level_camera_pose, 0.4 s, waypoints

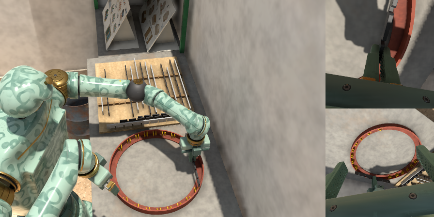R -158 864 501, 14 96 24, -80 -3 60, 110. L 158 1118 756, 1 100 -2, 99 0 17, 5. Base. Camera 1176, 2 74 68, 100 -3 0
R460716375514596524420497560110 L539779439501600498599500517005 B500500500

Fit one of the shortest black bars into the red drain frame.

L538780439500600498599500517000
